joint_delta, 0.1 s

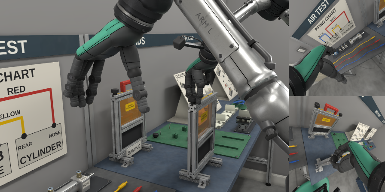R joints 144 1 -112 99 109 -92 128, 399 43 278, 1 0 -100, 72 -70 1, 15, tips 12 28 124, 24 60 126, 7 55 125, -10 43 56, -22 42 51. L joints 9 78 42 109 84 -101 12, 381 459 360, 0 0 -100, -100 0 0, 96, tips 15 12 123, 21 -106 124, 4 -106 125, -13 -107 122, -28 -104 102. Torso joints 294. Base. Camera 105 806 465, 51 -83 -21, -85 -52 -2

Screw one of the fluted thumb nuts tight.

R403438533346557324711485t509512498i499493498m499495498r500500500l500500500 L500503497497501503500500 B500500500
